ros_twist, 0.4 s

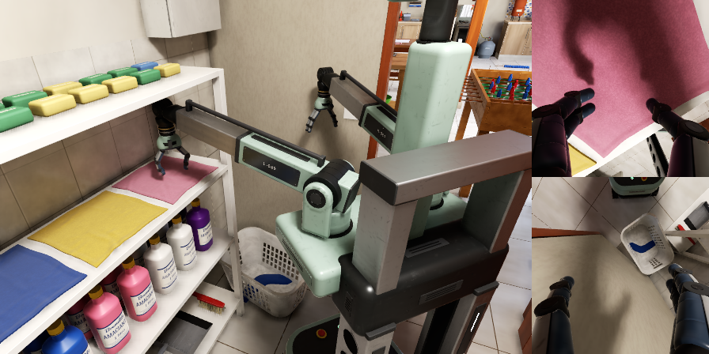R 682 -170 1082, 0 0 -100, 0 100 0, 126, tips 0 -75 146, 12 74 147, -12 74 147. L 586 547 1053, 0 0 -100, -1 -100 0, 71, tips 0 45 146, 12 -43 147, -12 -43 147. Camera -611 601 1643, 82 -30 -49, -36 -93 -3

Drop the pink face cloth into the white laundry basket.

right_twist: {linear: {x: 0.000, y: 0.000, z: 0.000}, angular: {x: 0.00, y: 0.00, z: 0.00}}
right_gripper: {position: 0.126}
right_thumb: {thumb_x: 0.000, thumb_y: 0.000, thumb_z: 0.000}
right_index: {index_x: 0.000, index_y: 0.000, index_z: 0.000}
right_middle: {middle_x: 0.000, middle_y: 0.000, middle_z: 0.000}
left_twist: {linear: {x: 0.004, y: 0.006, z: 0.001}, angular: {x: -0.01, y: 0.00, z: 0.00}}
left_gripper: {position: 0.072}
left_thumb: {thumb_x: 0.000, thumb_y: 0.000, thumb_z: 0.000}
left_index: {index_x: 0.000, index_y: 0.000, index_z: 0.000}
left_middle: {middle_x: 0.000, middle_y: 0.000, middle_z: 0.000}
